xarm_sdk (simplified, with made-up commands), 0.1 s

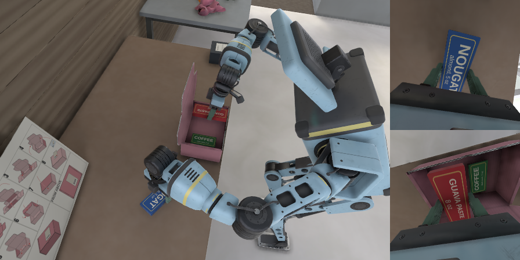R 515 -35 899, 20 1 -98, 0 100 1, 59. L 627 356 846, -1 1 -100, -86 50 1, 57. Base. Camera 478 802 1762, 8 -64 -77, -98 -19 6
right.set_servo_cartesian([515.1, -34.8, 898.9, 179.5, 11.6, 179.9])
right.set_gripper_position(458)
left.set_servo_cartesian([626.9, 355.7, 846.4, 179.6, 0.1, -120.2])
left.set_gripper_position(441)
base.move(0.0, 0.0, 0.0)

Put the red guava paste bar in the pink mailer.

right.set_servo_cartesian([514.9, -34.9, 897.3, 179.5, 11.7, 179.9])
right.set_gripper_position(445)
left.set_servo_cartesian([626.7, 355.6, 847.1, 179.6, 0.1, -120.2])
left.set_gripper_position(429)
base.move(0.2, -0.1, 0.0)
